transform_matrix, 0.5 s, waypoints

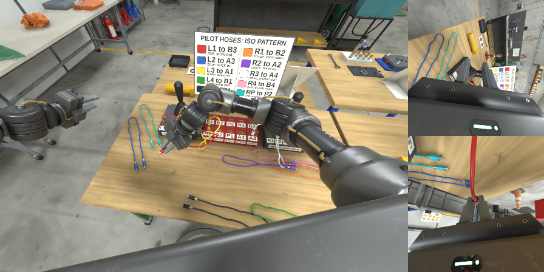R 497 79 138, -6 64 -76, -87 -41 -27, 13. L 635 302 304, 83 -35 -44, 20 -56 81, 27. Base. Head -10 53. Camera 123 -13 692, 59 -11 -80, -18 -98 0
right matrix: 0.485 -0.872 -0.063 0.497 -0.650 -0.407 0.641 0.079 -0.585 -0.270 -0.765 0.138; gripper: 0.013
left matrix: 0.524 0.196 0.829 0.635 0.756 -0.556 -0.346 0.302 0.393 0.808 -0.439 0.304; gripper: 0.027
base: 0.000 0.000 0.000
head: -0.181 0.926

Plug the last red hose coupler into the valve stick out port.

right matrix: 0.761 -0.566 0.319 0.580 -0.649 -0.656 0.386 -0.060 -0.009 -0.500 -0.866 0.179; gripper: 0.000
left matrix: 0.523 0.196 0.829 0.635 0.756 -0.557 -0.345 0.301 0.394 0.807 -0.439 0.304
